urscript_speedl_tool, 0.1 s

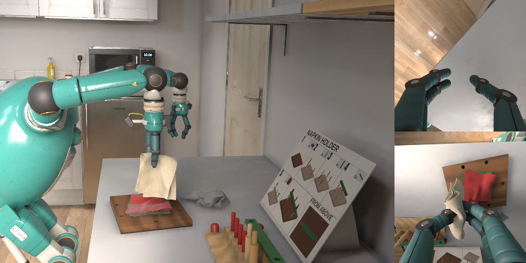R -115 366 1233, 0 100 0, -18 0 98, 0, tips 0 -10 146, 12 4 146, -12 6 148. L -69 441 1895, 0 100 1, 77 1 -63, 34, tips 0 26 145, 12 -25 146, -12 -25 146. Base. Camera 559, 1 22 98, 100 -3 0

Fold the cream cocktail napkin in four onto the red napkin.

speedl(in_tool([-0.012, -0.154, 0.033, 0.04, 0.00, 0.01]), a=5) # right
rq_move(255) # right
set_thumb([0.000, 0.000, 0.000]) # right
set_index([0.000, 0.000, 0.000]) # right
set_middle([0.000, 0.000, 0.000]) # right
speedl(in_tool([0.000, 0.000, 0.000, 0.00, 0.00, 0.00]), a=5) # left
rq_move(185) # left
set_thumb([0.000, 0.000, 0.000]) # left
set_index([0.000, 0.000, 0.000]) # left
set_middle([0.000, 0.000, 0.000]) # left
set_base([0.000, 0.000, 0.00])
